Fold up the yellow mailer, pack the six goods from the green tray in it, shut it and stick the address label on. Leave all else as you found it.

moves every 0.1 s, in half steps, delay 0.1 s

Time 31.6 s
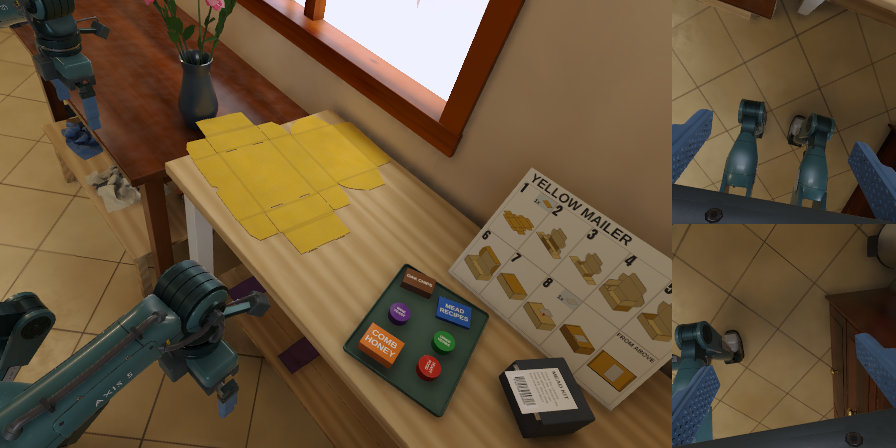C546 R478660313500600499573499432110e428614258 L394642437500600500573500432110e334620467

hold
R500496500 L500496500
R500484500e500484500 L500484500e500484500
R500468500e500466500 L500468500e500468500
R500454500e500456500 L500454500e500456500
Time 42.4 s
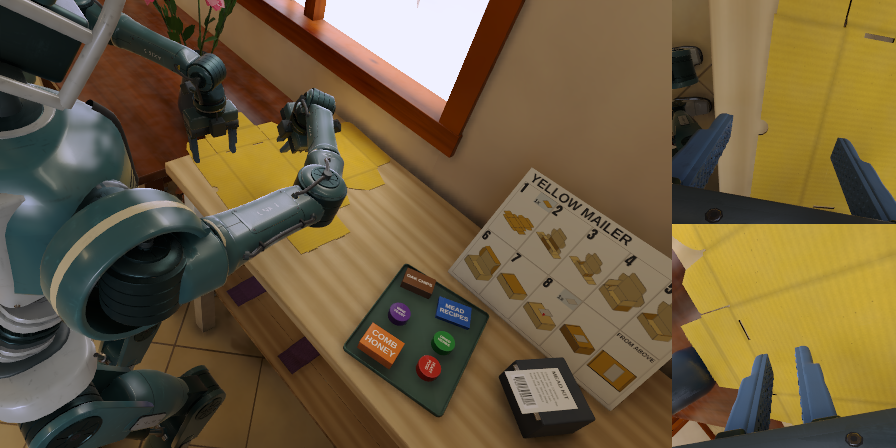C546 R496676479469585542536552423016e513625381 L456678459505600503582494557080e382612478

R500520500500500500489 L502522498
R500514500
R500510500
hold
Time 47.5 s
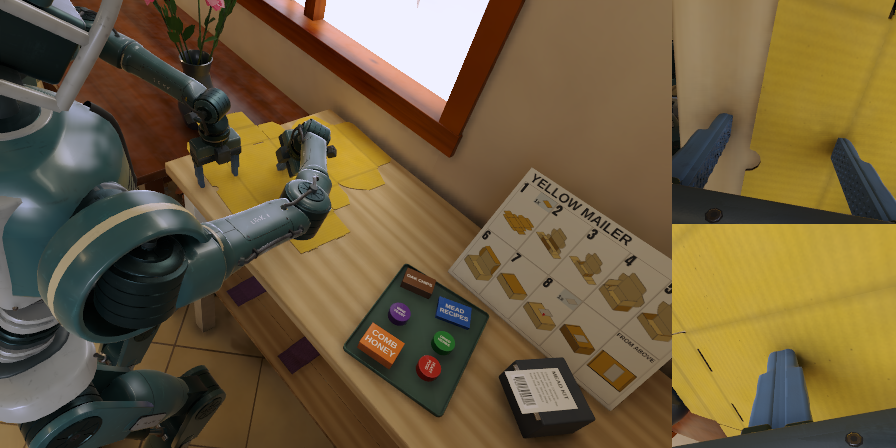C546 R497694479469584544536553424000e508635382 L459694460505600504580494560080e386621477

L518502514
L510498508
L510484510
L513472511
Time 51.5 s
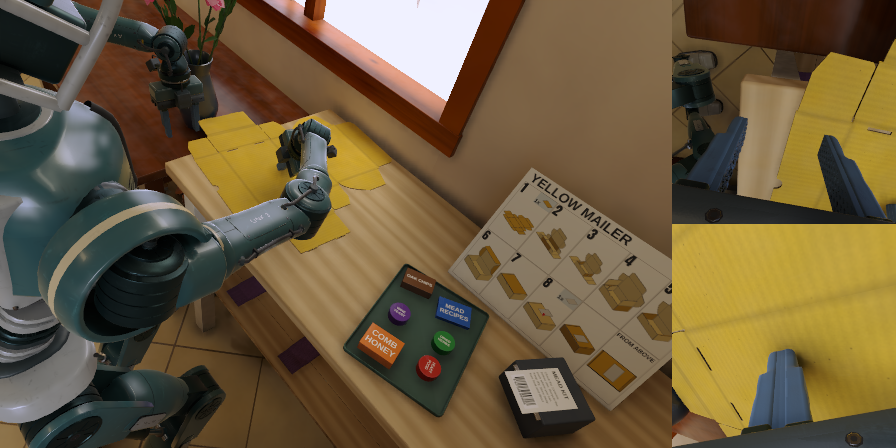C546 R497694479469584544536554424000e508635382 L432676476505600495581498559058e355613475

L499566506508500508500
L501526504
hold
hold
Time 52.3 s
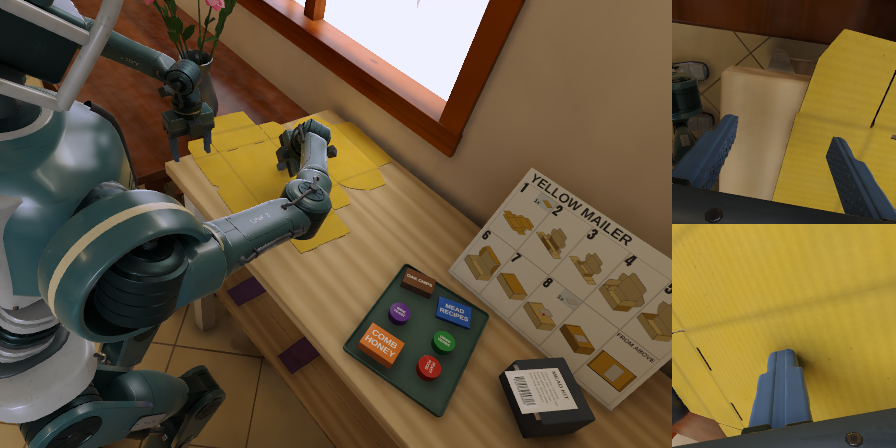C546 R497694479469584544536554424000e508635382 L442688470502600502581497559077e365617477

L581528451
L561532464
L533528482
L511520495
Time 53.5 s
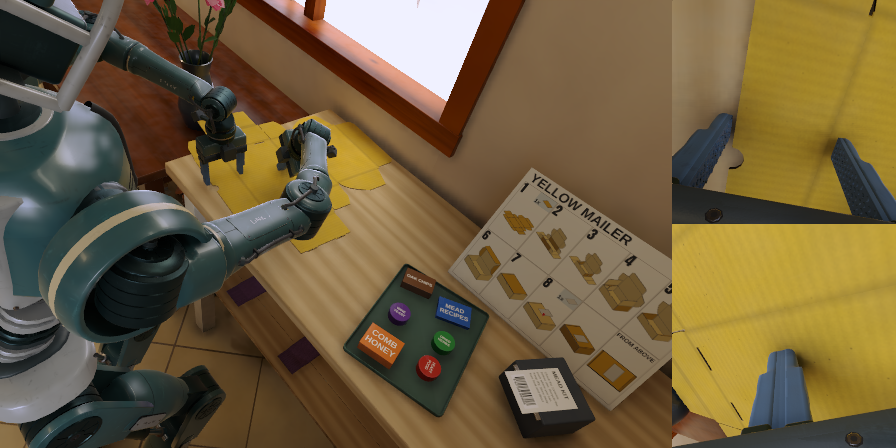C546 R497694479469584544536554424000e508635382 L461694463504600503580495559081e388622477

L511498512
L513484513
L516470515
L520460516496500491500
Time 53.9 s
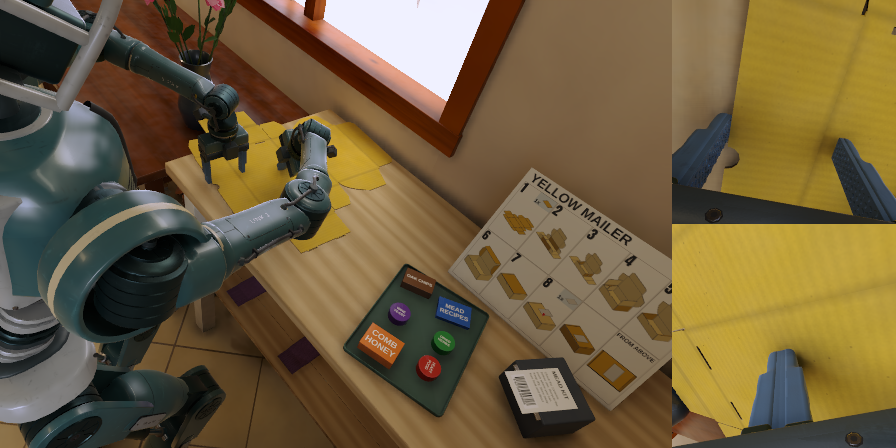C546 R497694479469584544536554424000e508635382 L462692463503600503581496559082e389622477

L522460517493500487500
L520472516495500489500
L515488511499500494500
hold
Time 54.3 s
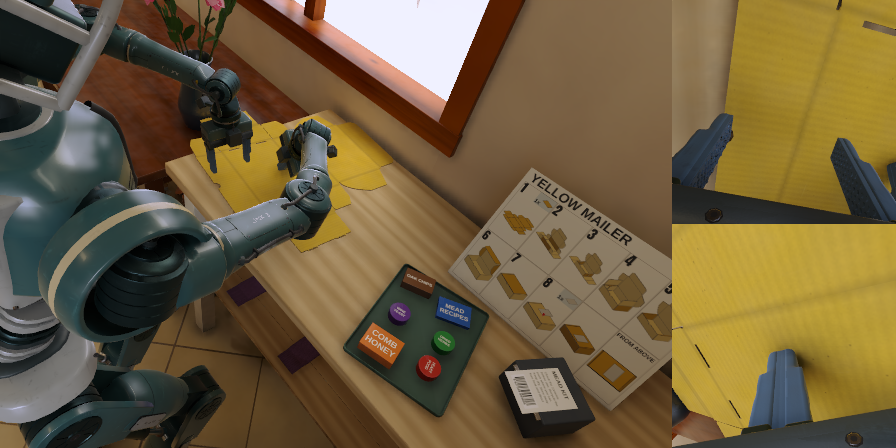C546 R498694479469584545536554424000e508635382 L465686465508600499581494559080e387620477

hold
hold
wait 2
L498504502
hold
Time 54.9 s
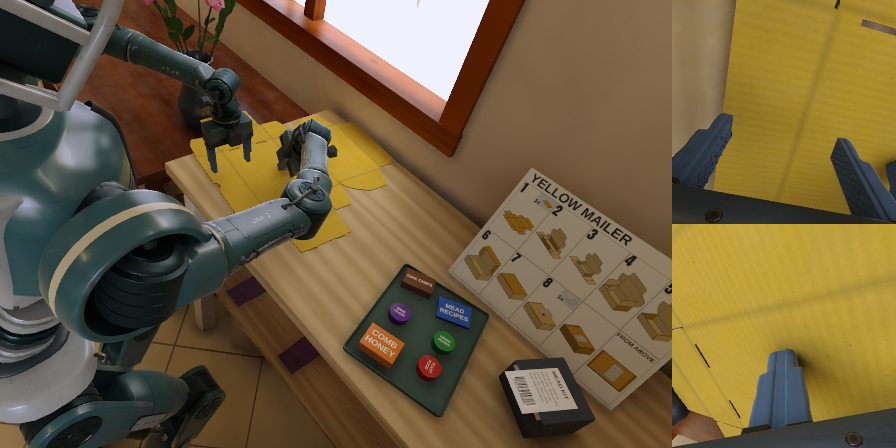C546 R498694479469584545536554424000e508635382 L465686465509600499581493559080e387620477

hold
hold
R493530495 L484512522486500503500
R493528495 L468522540477502505500
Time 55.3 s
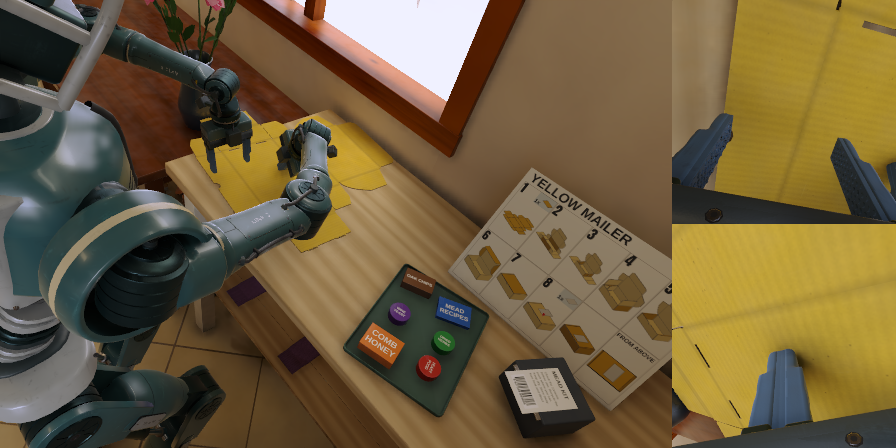C546 R498694479469584545536554424000e508635382 L464686465509600498581494559080e387620477

R493526495 L465526543475502506500
R493524495 L475524532480500504500
L486524520489500505500
L495522507
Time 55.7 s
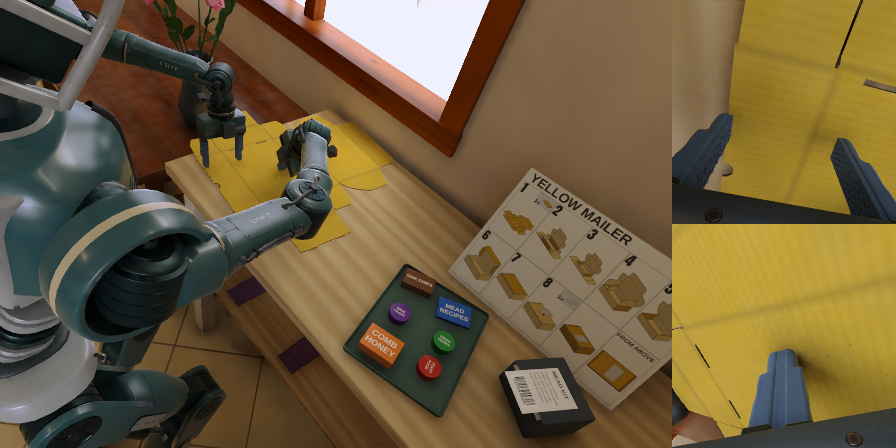C546 R498694479469584544536553423000e508634382 L458691473505598482581507558080e382623477

L500522500
R494524491 L501520496500498500500
R492524473494492501500 L501520469498494500500
R490524449494484501500 L501518434498486502500e502500500
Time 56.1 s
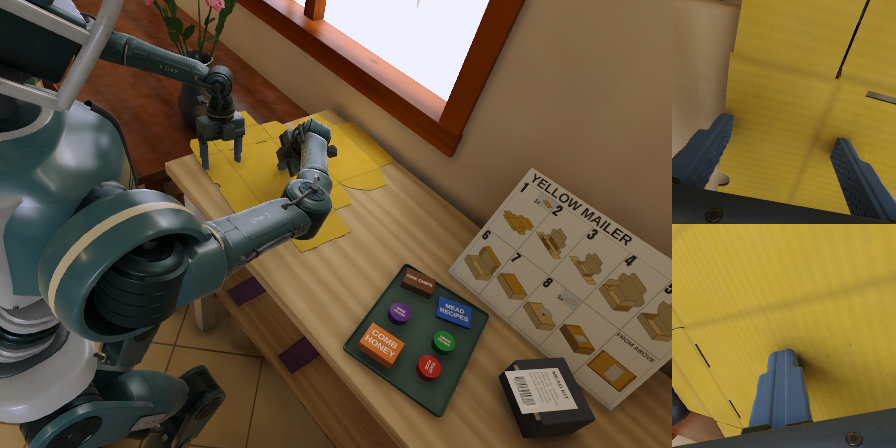C546 R498694479469584545536554424000e508634381 L458693473505598483580506559080e382624477

R491526424494478501500 L502518399497482503500
R495526413494476501500 L503518385495480503500
R494528411492476502500 L502516381493480504500
R495528415492476502500 L503516388491480506500
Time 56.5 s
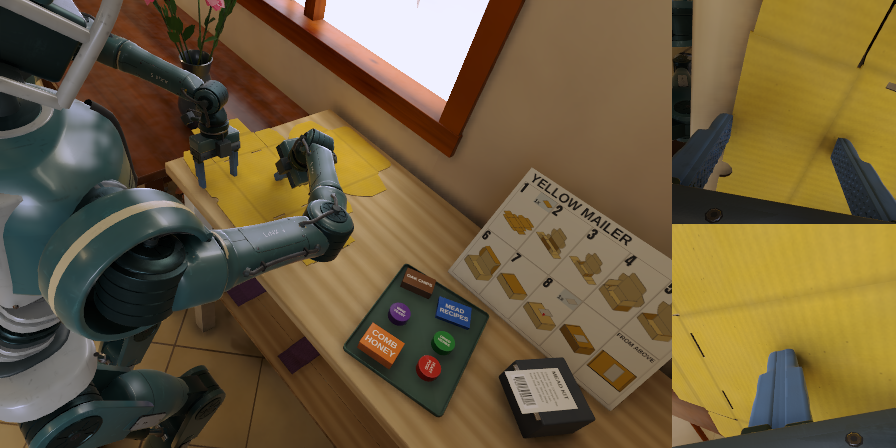C546 R496693466463584541547555430000e518636372 L458693455509599486571503571081e381623477

R495528431490482500500 L502514411491486506500
R495528450490486500500 L502512438491492504500
R495530470 L500494465
R496532482 L501476477495500503500
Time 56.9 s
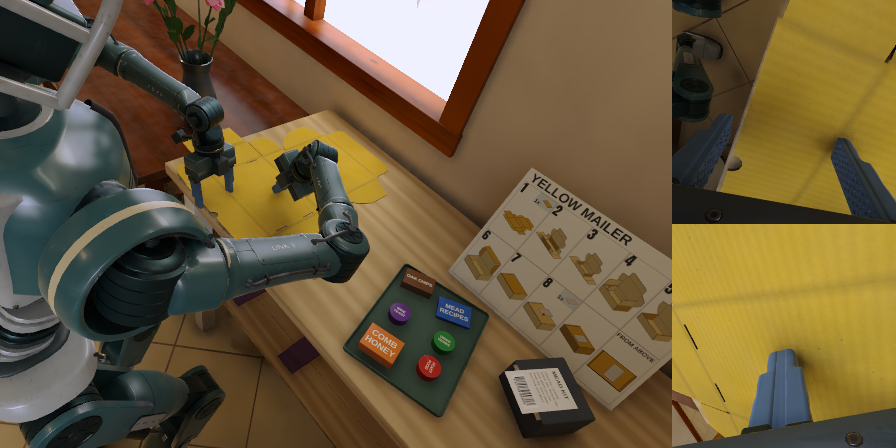C546 R496694455459584536554554436000e524637362 L459693440510599486563504578081e386625477

R497532486 L510478471509502504500
R497534486 L517494455522502507500
L520506450527500508500
L519506457526500506500
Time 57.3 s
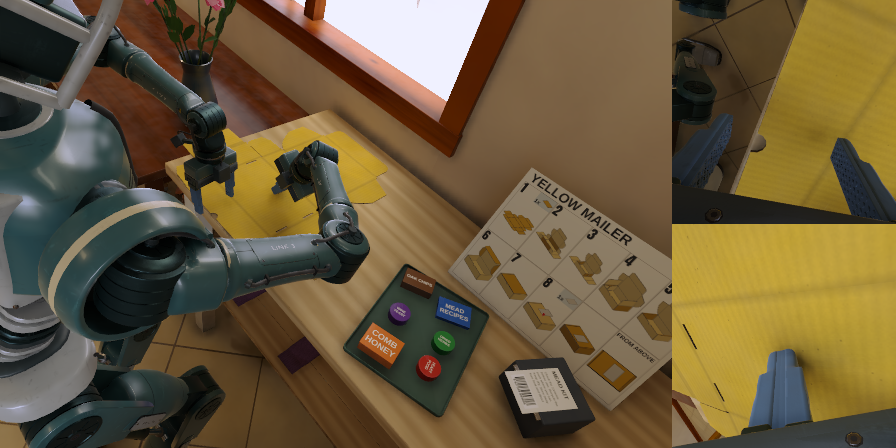C546 R496694455459584536554554436000e524637362 L461690432506600496563500577080e393624476

L511502475517500502500
hold
hold
L502502502
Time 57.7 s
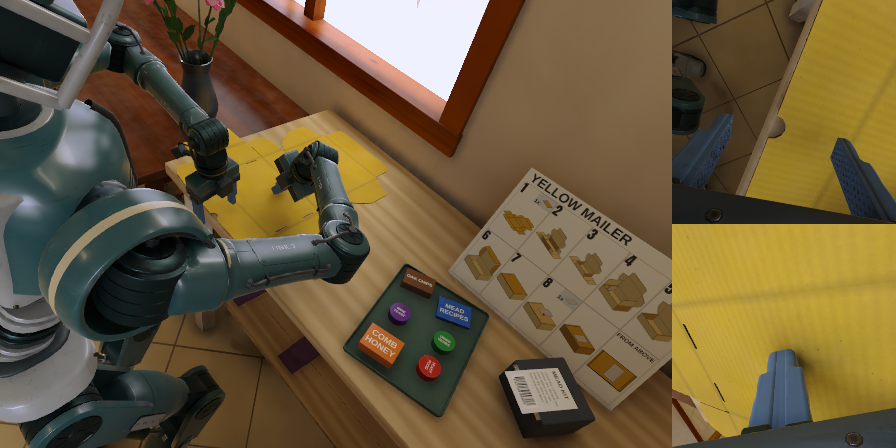C546 R496694455459584536554555436000e524637362 L463690428505600506563493577080e404623473

R497530488 L501502506496502501500
R497512488 L493502534488508501500
R498492492492502500500 L484500567479512499500
R509484523494516499500 L480498584472516496500
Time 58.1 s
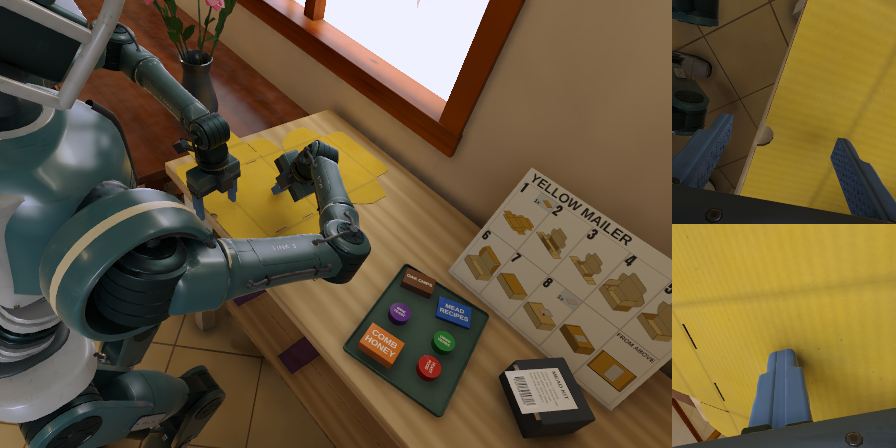C546 R496693454458584535554553435000e524637362 L462691433504600500566497575080e401623474

R518482551498528498500 L480498583472516496500
R516496545500522500500 L485506559481512496500
R508514519500510500500 L493518530489506498500
R502524502 L498524511
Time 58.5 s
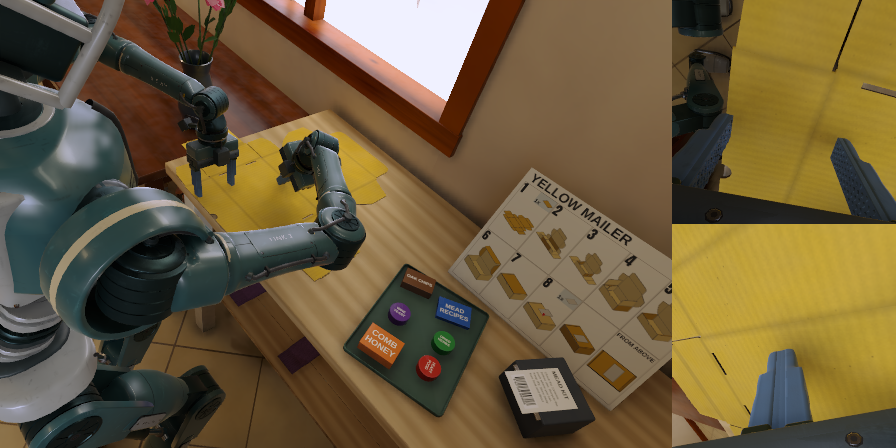C546 R499692462464585539544552427000e522634367 L458691447506598483573507568080e385623477

R500524498 L500526500
R496518491500490500500 L501520477500492500500
R494516481498482500500 L504520456498482502500e516504498
R492516473496476501500 L506518437497478503500e524508497
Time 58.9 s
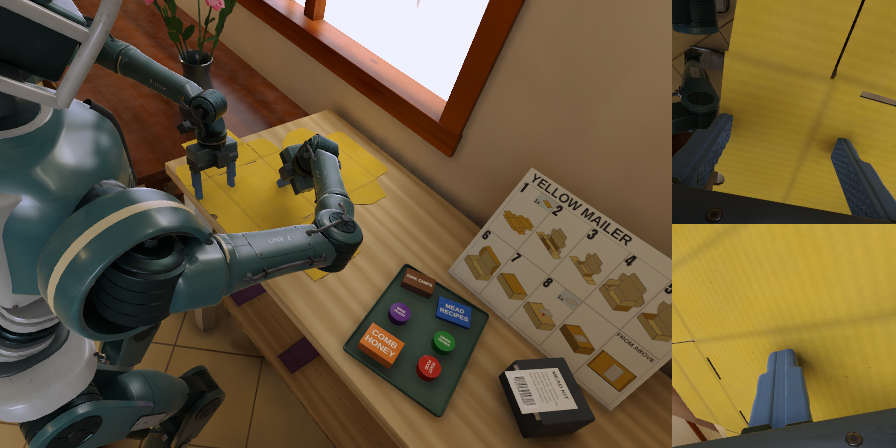C546 R499693461463584538547553429000e522636367 L459693446509598484570505571081e384625477

R491516471496476501500 L505514431495482503500
R494518481 L503496450493490504500
R495520489498494500500 L501478469495498505500
R496522493 L512478473510502506500
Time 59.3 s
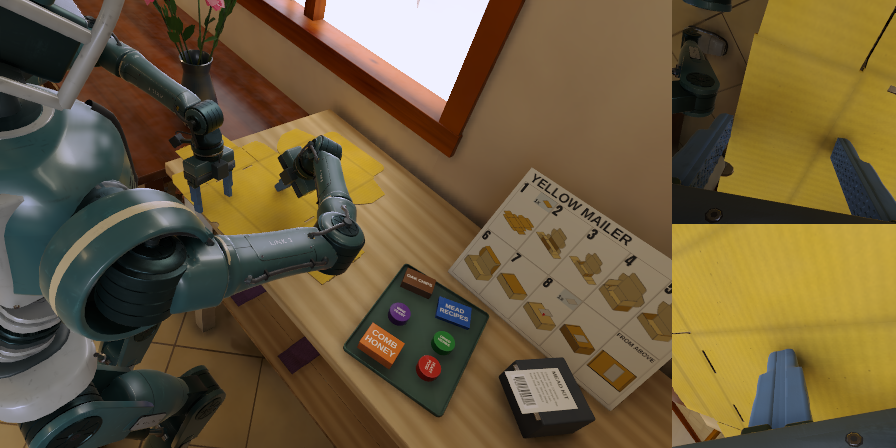C546 R498693458458584534555553435000e522636366 L460692436510599486561506579080e388625477

R496524493 L515492460524506507500
L517504457528506508500
L514504470524504505500
L507504486513502503500
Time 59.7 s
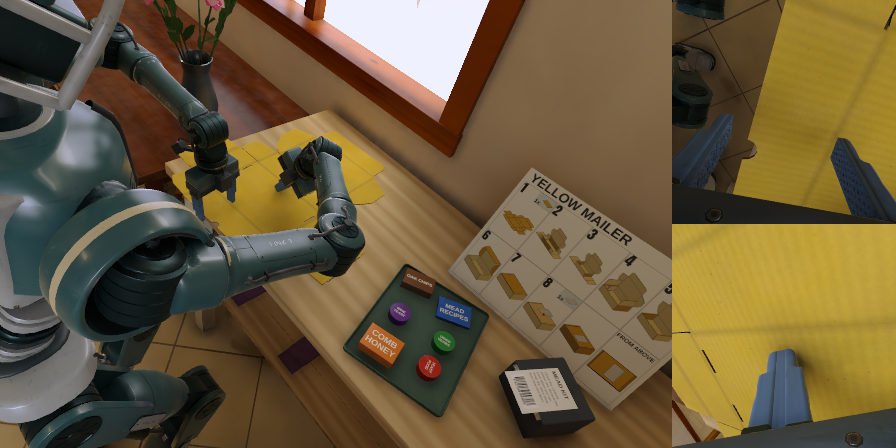C546 R498694458458584534555553436000e522637365 L463690429505600501563496577080e400623474

L503502495
hold
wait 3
L502500500
hold
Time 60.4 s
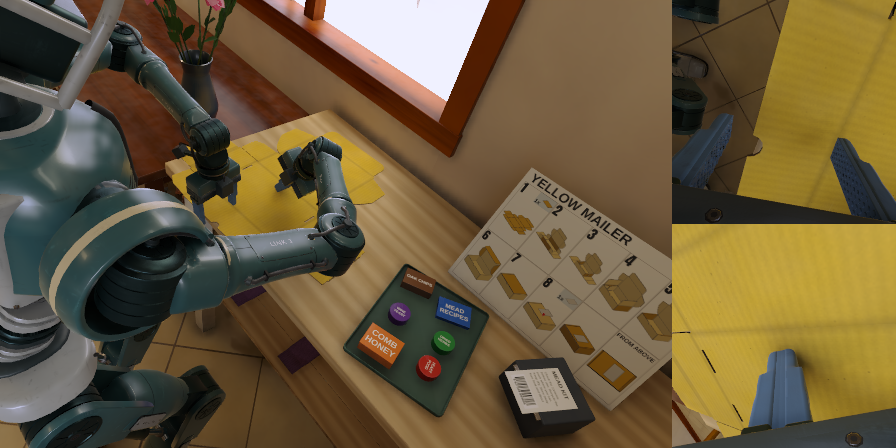C546 R498694458458584534555553436000e522637365 L463691427504600505564494577080e405622473

hold
L500500502
hold
R496524493 L498502502500502500500
R496530493 L494514510500508500500
R496534493 L489524517500512500500
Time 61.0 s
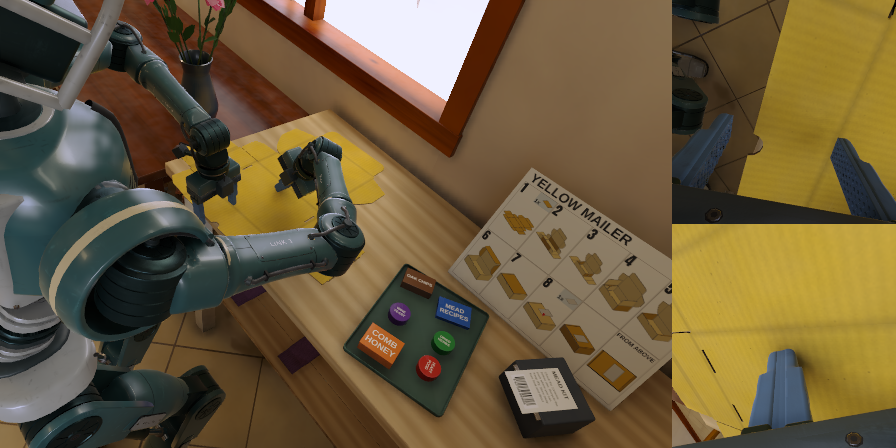C546 R498694458458584534555553436000e522637365 L463690427504600505564493577080e405622473

R496534493 L491526514500510500500
L497522507
hold
hold
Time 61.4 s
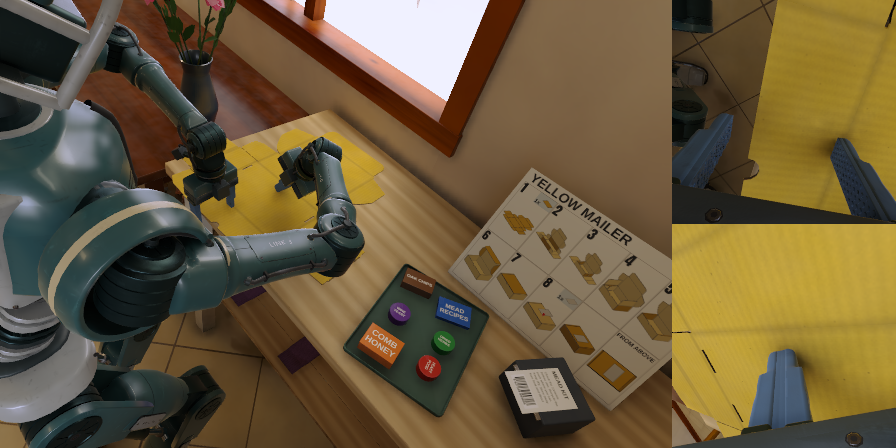C546 R498694458458584535555554436000e522637365 L461695430505600505569493572080e402624473

hold
L508504508
L516504515
L521504520
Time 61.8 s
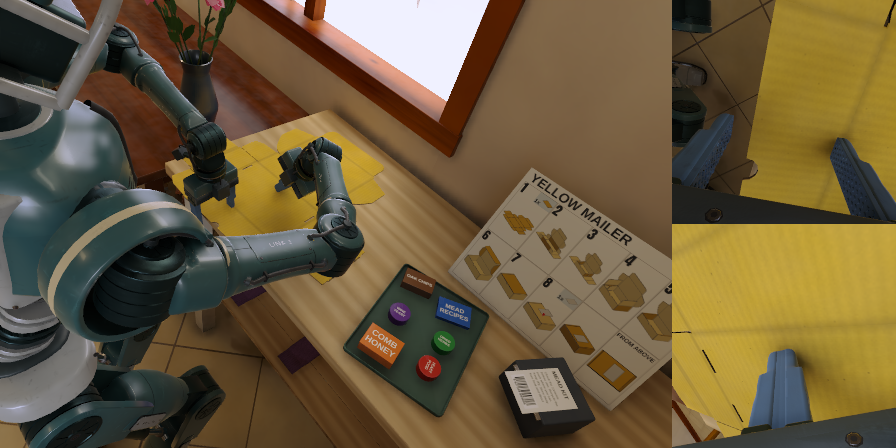C546 R498694458458584535555554436000e522637365 L462695430505600506569493572080e402624473

L519504518
L514502515
L508498508
L509486510
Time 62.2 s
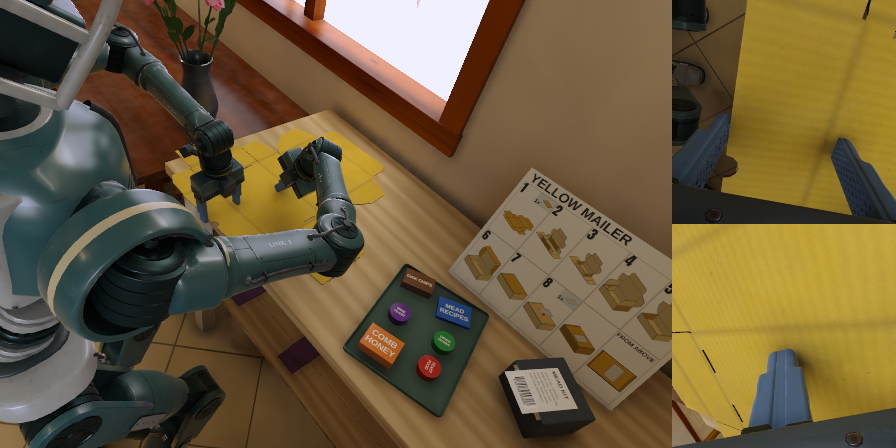C546 R498694458458584535555554436000e522637365 L464695432504600505569494572081e403624473

L511472512500500498500
L514462517496500493500
L517462519493500489500
L516474517
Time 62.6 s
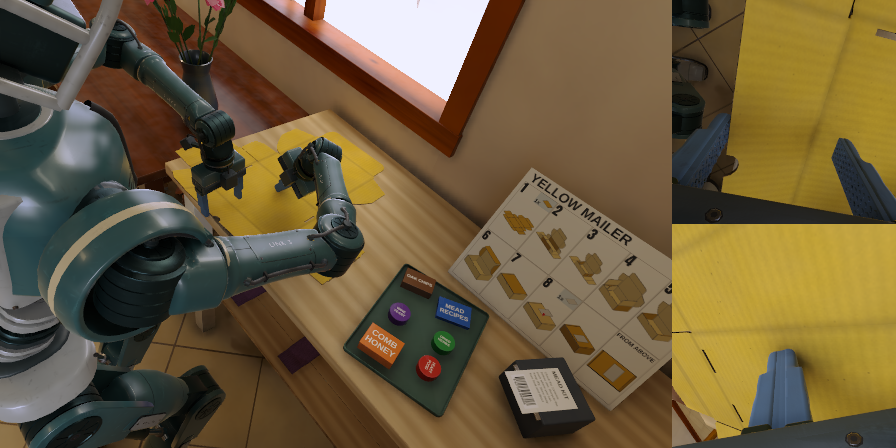C546 R498694458458584535555554436000e522637365 L465689433506600502569494572082e402622474

hold
hold
L508498508
L510496510499500494500
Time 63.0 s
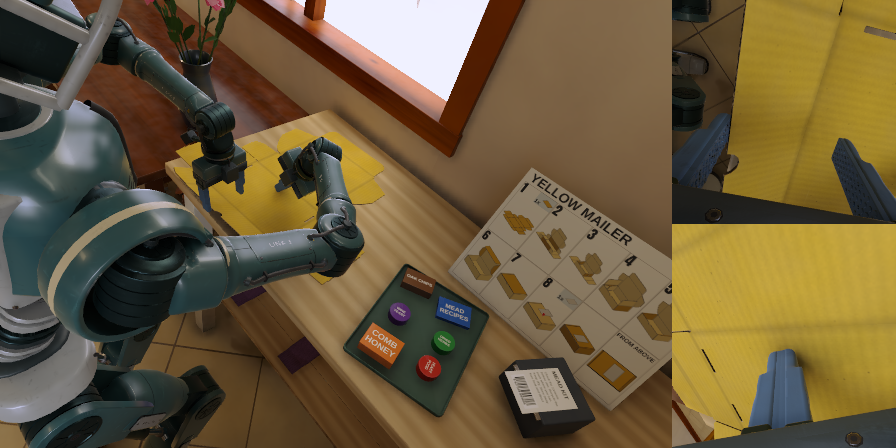C546 R498694458458584535555554436000e522637365 L466687434507600500569495572082e400621474

L519482520493500485500
L530468532486500476483
L538466541481500469500
L541478546478502468470
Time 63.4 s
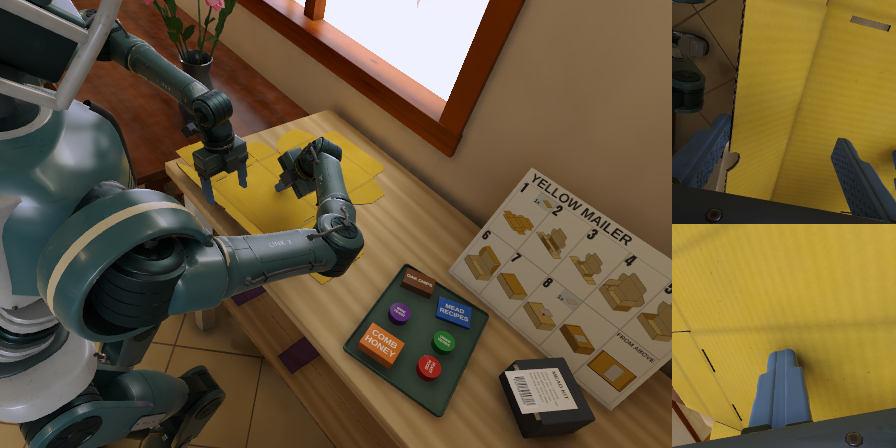C546 R498694458458584535555554436000e522637365 L468682436517598492569494572076e395620476

L539496545477502470500
L536506539477502472476
L534518540485502479500e479520499
L536528539491500486491
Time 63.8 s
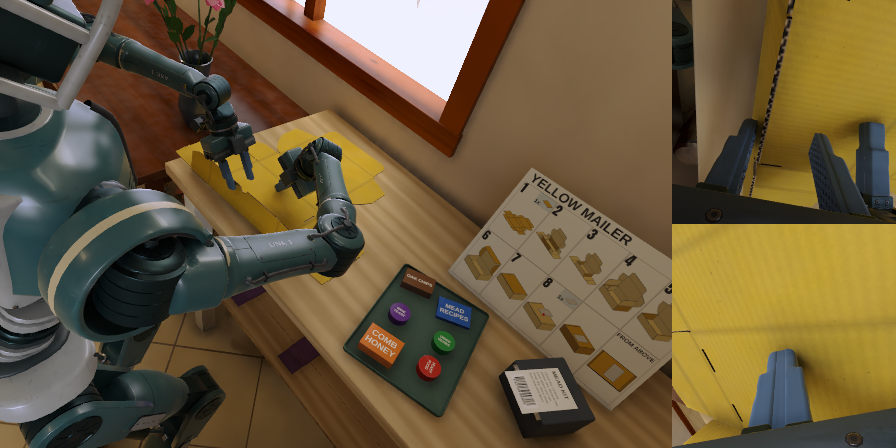C546 R498694458458584535555554436000e522637365 L476680444536590475569493572039e385624477

L530540534
L525548527
L517554519
L514566517
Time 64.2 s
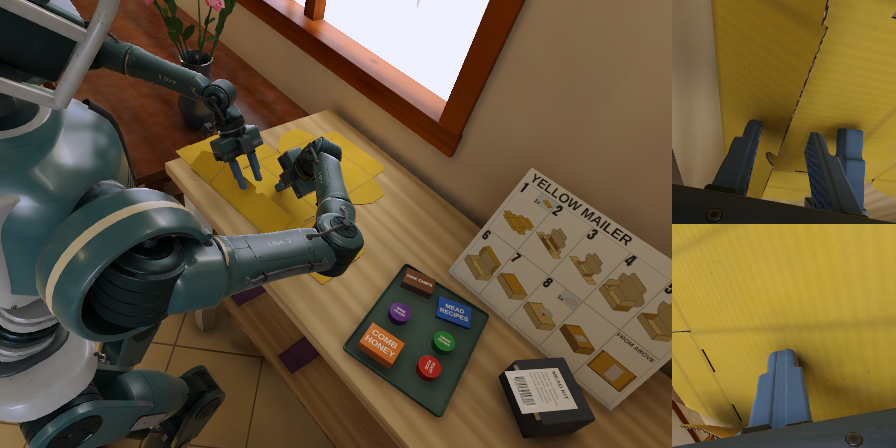C546 R498694458459584535555554436000e522637365 L480685449539588471569493572037e385627476

L511566514
L509566512
hold
hold
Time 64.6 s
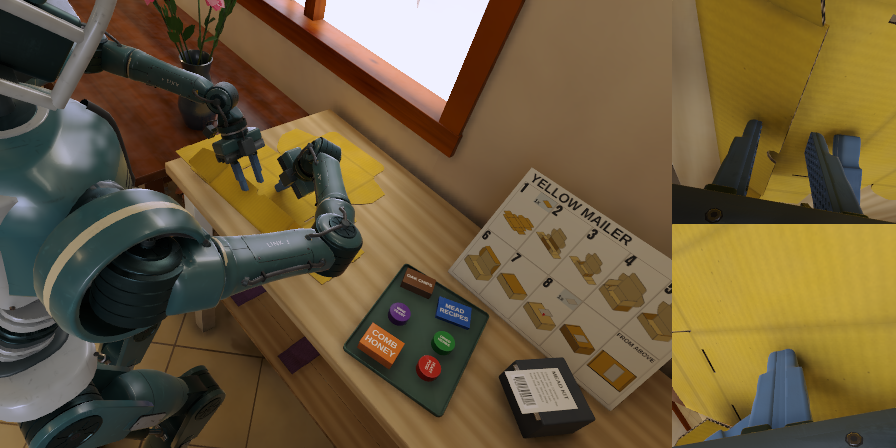C546 R498694458459584535555554437000e522637365 L481687450539587470569494572036e386629476

hold
hold
L498516500507498503500
L489486496507498505503
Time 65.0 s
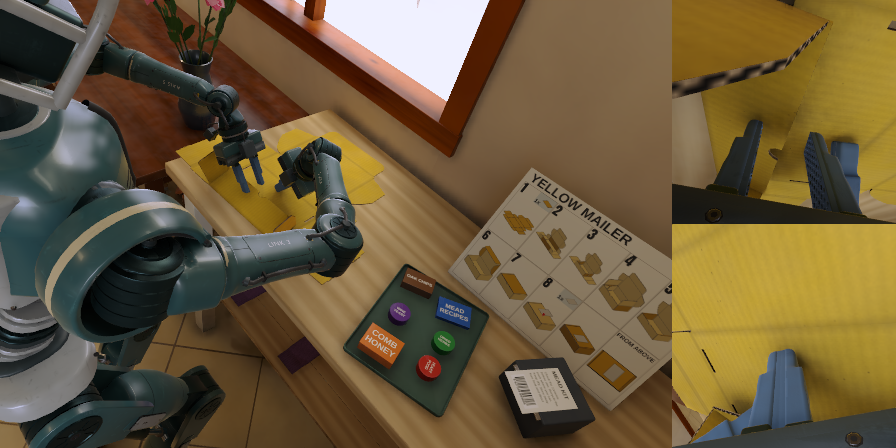C546 R498694458459584535555554436000e522637365 L481689450539587471569493572035e387630476

L470450493508500506500
L446422490506500507510
L428420490506500509500
L413434489504500509505
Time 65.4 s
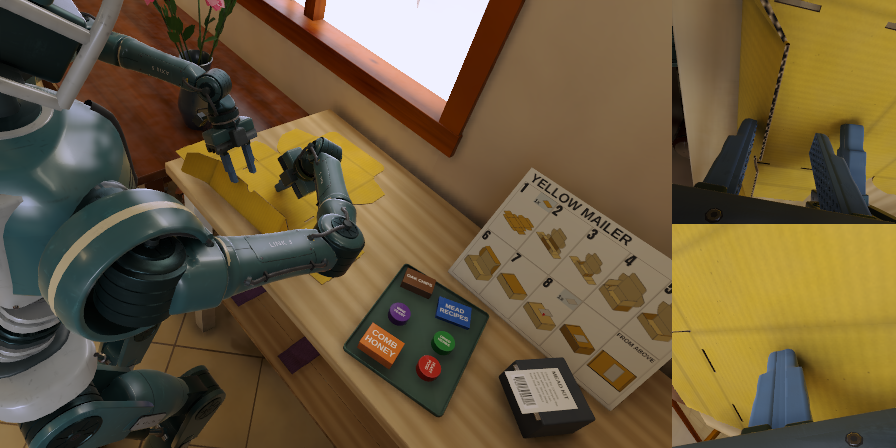C546 R498694458458584535555554436000e522637365 L473677448535590475569493572044e383624477

L402460483502500510500
L393484481503500512505e415476495
L388498478503500512500e413482487
L388504478503500512504e410488482
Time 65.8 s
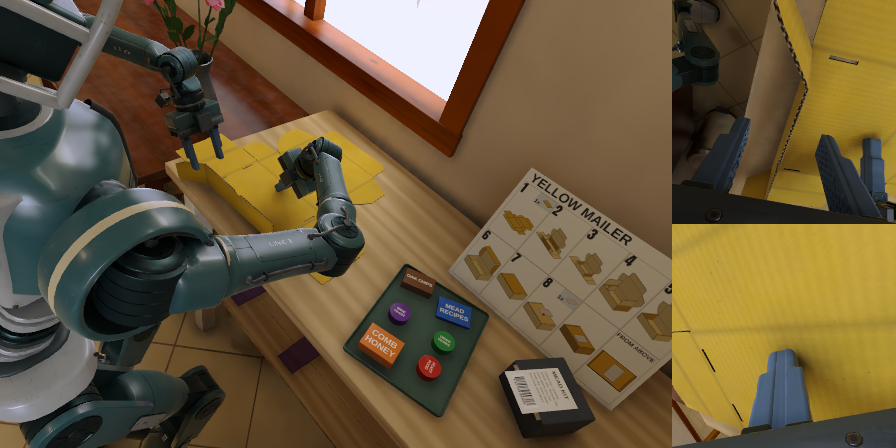C546 R498694458458584535555554436000e522637365 L452670445529593478569496572054e367617477

L399526482503500512500e421496479
L417552488505500511500
L452580497503500512500
L480592502502500510500
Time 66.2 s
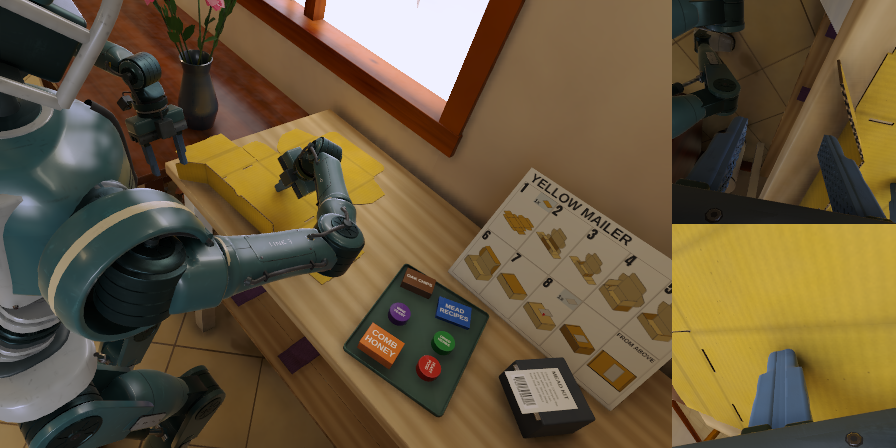C546 R498694458458584535555554436000e522637365 L433677441522596481569498573058e350616473

L497564505
hold
L500502502500500502500
hold
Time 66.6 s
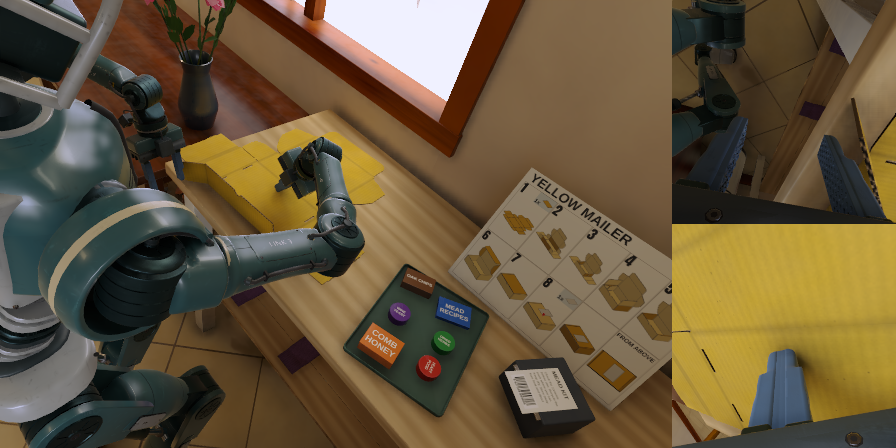C546 R498694458458584535555554436000e522637365 L432687442519596482569500573058e351621473

hold
L514510526
L526516550
L526516562
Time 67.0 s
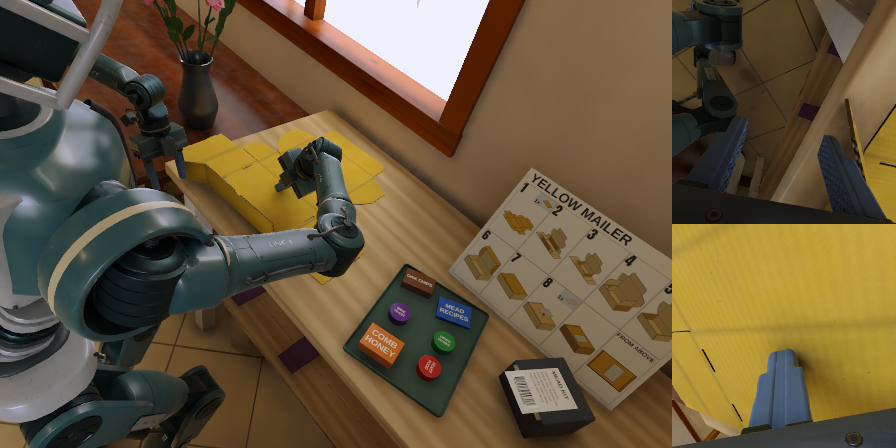C546 R498694458458584535555554436000e522637365 L434688445519597482569500573058e352621473

L520510563
L522506561
L531504556
L545502537e540498512
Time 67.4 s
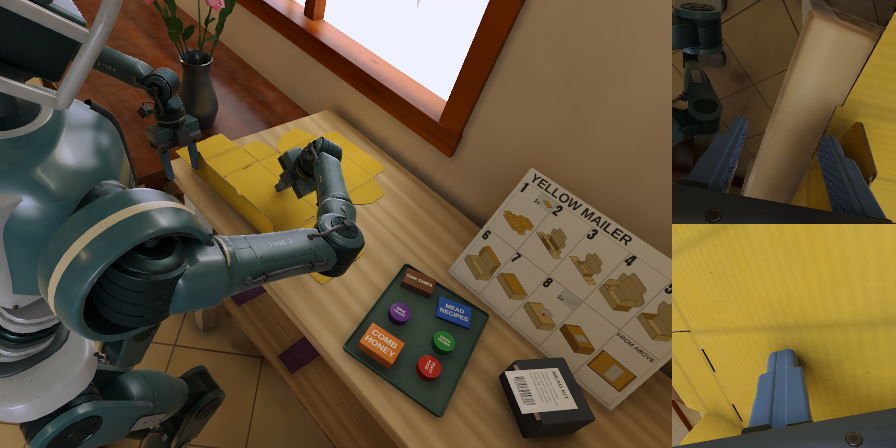C546 R498694458458584535555554436000e522637365 L438690457518597482569501573058e355621474

L559502517
L566502500
L565502487500500500494
L557502479
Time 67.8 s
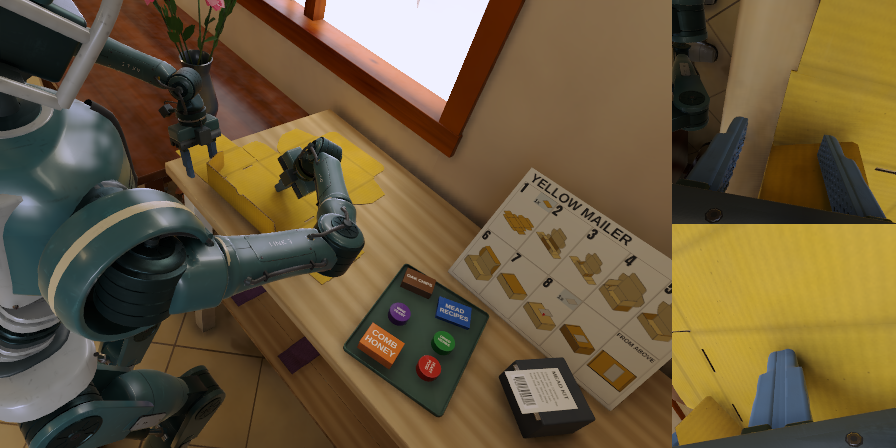C546 R498694458458584535555554436000e522637365 L450690460518597482569501573057e365622477

L548502469500500498484
L536502469
L528502469500500498479
L520502473
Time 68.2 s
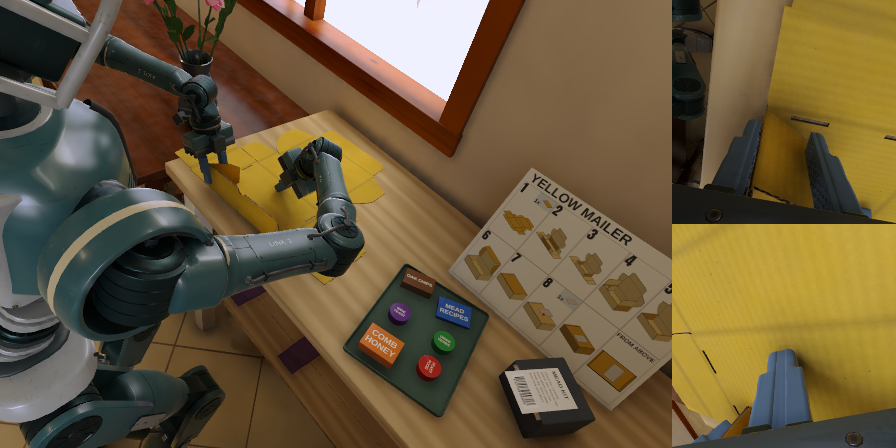C546 R498694458458584534555554436000e522637365 L458689454518597482569501573034e375624477

L519502475500500498490
L516502478500500498490
L511502477500500498491
L510502479
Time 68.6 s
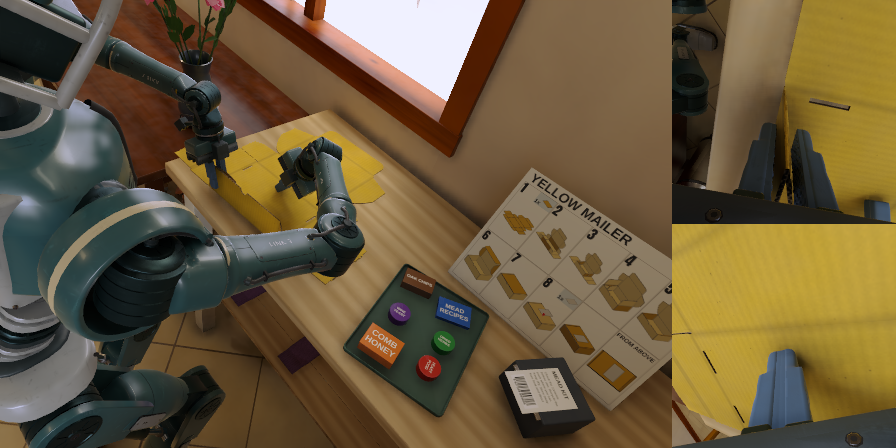C546 R498694458458584534555554436000e522637365 L460689449518597482569501573013e379624477

L509504484500500498488
L506504490
hold
hold
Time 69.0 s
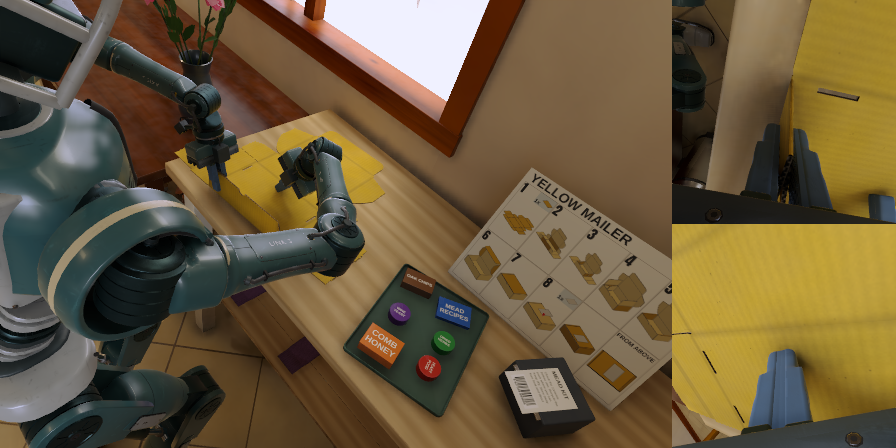C546 R498694458458584534555553436000e522637365 L462689447519597484568499574009e380625477

L504502491496504501506
L507494494
L509486502498502500520
L509480512
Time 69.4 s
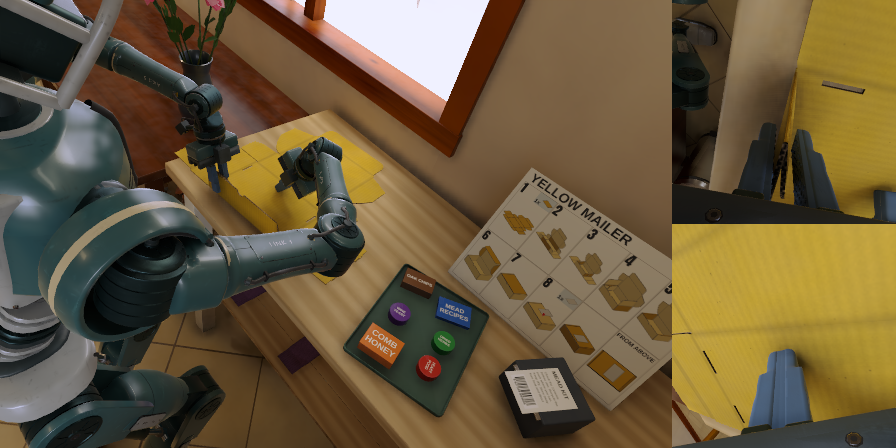C546 R498694458458584534555554436000e522637365 L463688446519597482568500573019e381625477

L505474515e503478503
L501446522500504500500
L493420532502512500504
L495424550506534499500
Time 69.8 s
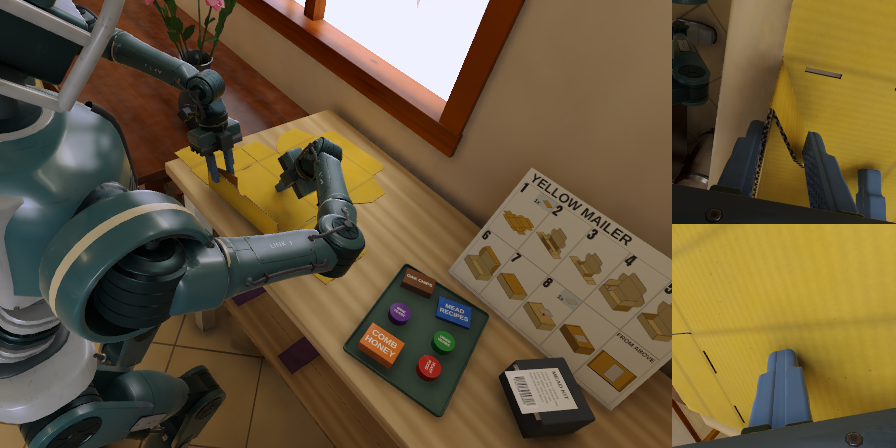C546 R498694458458584534555554436000e522637365 L463679449519597482570499572036e381620478

L501450567510558498507
L510478580514570497500
L513498583514570497506
L517518582514570497500
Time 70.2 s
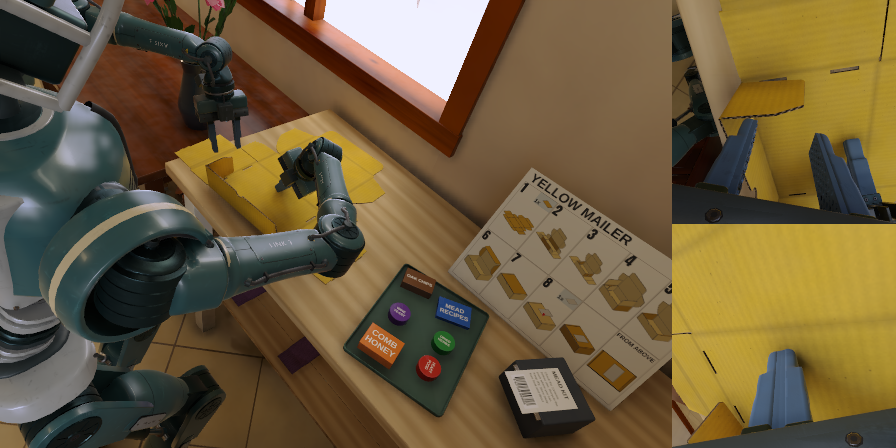C546 R498694458458584534555554436000e522637365 L463670463514598483592493538048e380615478

L518532578514572497506
L516546572514572497500
L517552568513570495506
L519556565513570495500
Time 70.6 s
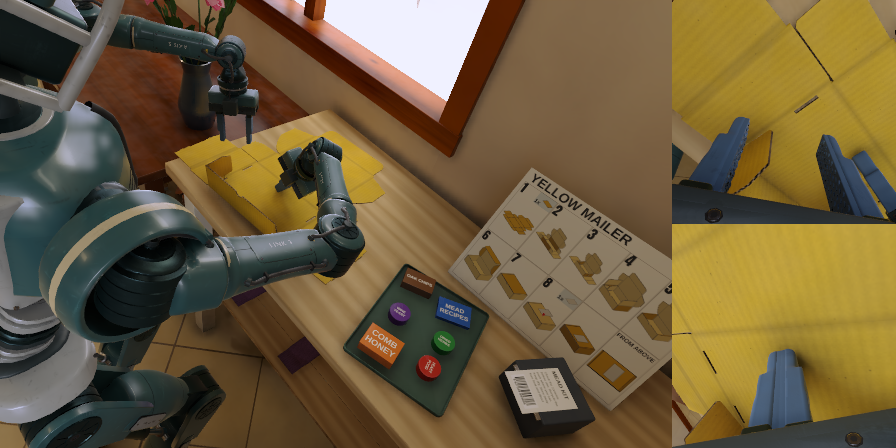C546 R498694458458584534555554436000e522637365 L466676478508599486599490487060e387617478

L523554565515570495508
L532552569515568495500
L537550572514562497500
L528550551508538498500
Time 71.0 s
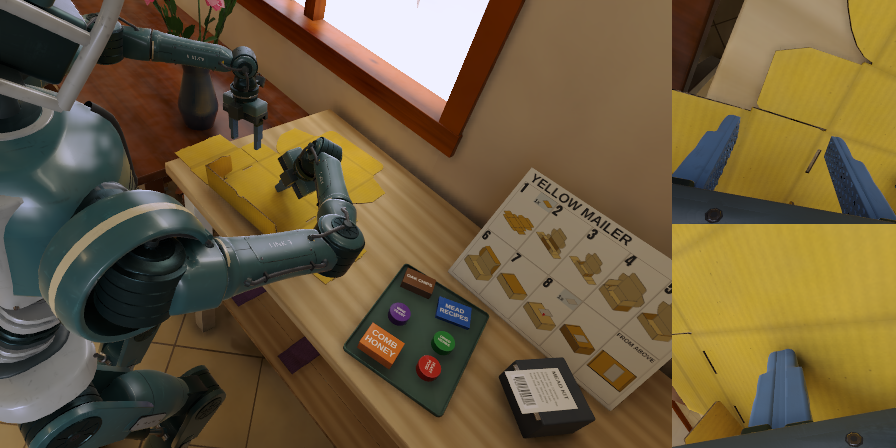C546 R498694458458584534555554436000e522637365 L472687492507599492580490441070e395622476

L516550525
L506538509502502500500
L503522503
hold
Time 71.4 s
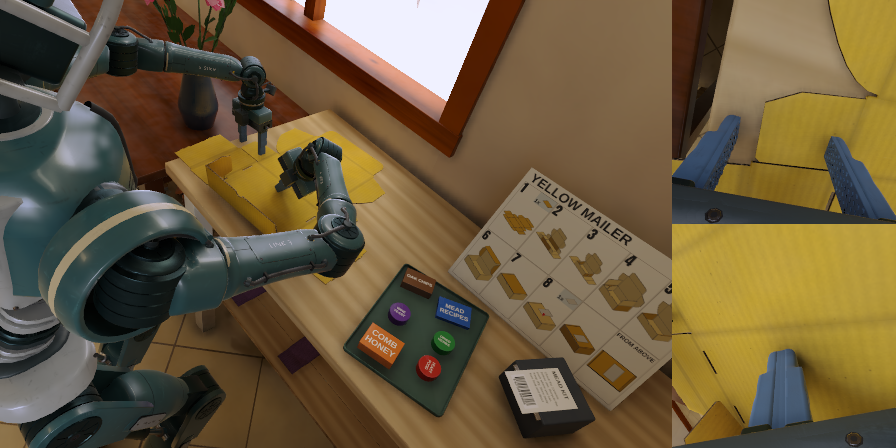C546 R498694458458584535555554436000e522637365 L474694497506600494573492432069e403626473

hold
L509512494
L515506484
L523504476
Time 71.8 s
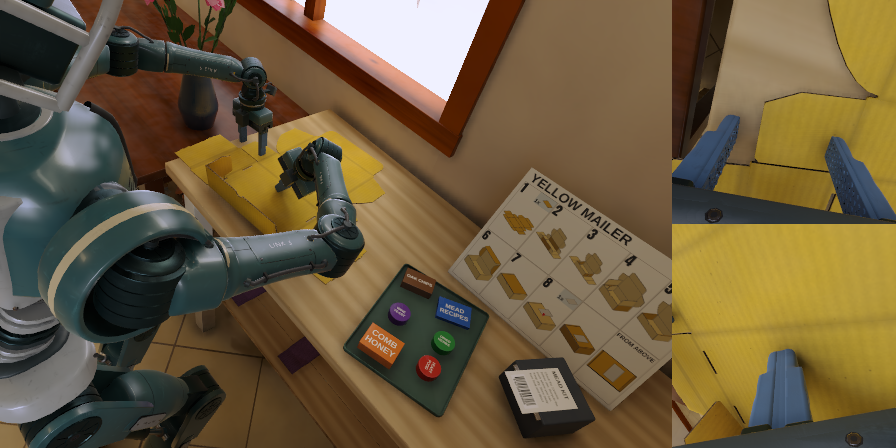C546 R498694458458584535555554436000e522637365 L475694497505600495573493432071e404626472

L525504476
L517504484
L512500491
L512488491
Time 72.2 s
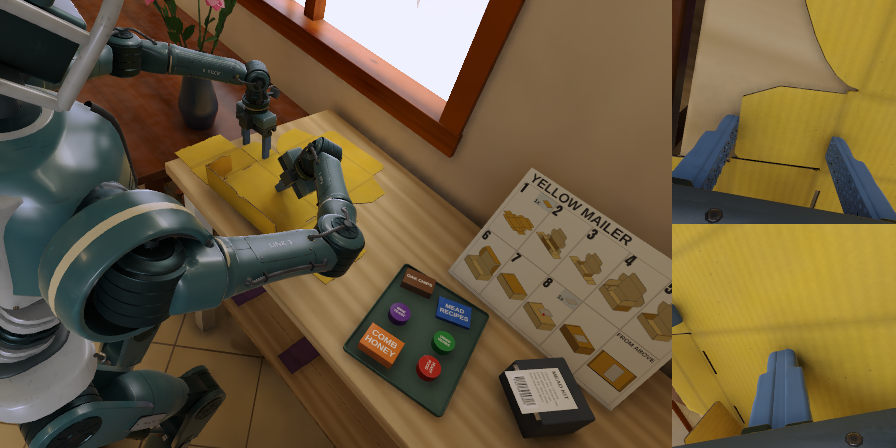C546 R498694458458584534555553436000e523637365 L477694494505600495573493432071e405626472

L514476489
L514480489
L512492489
hold
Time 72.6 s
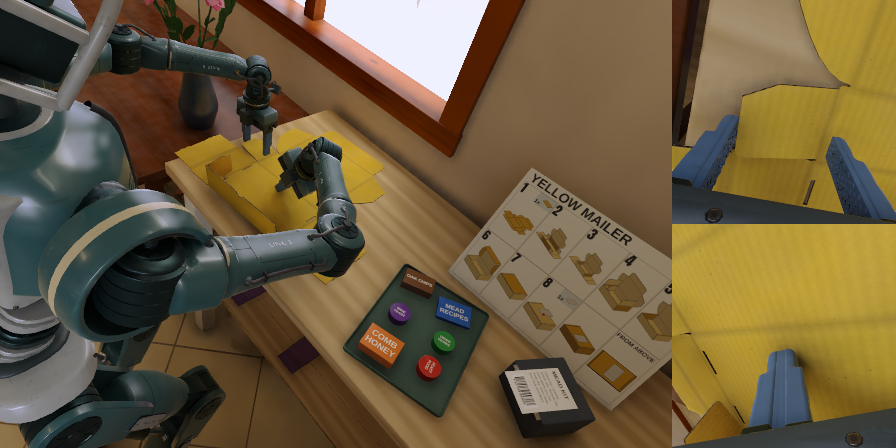C546 R498694458458584534555553436000e522637365 L478690494505600496573493432072e405624472

hold
L520478481
L531456473495500495494e510474500
L543450462492502492500
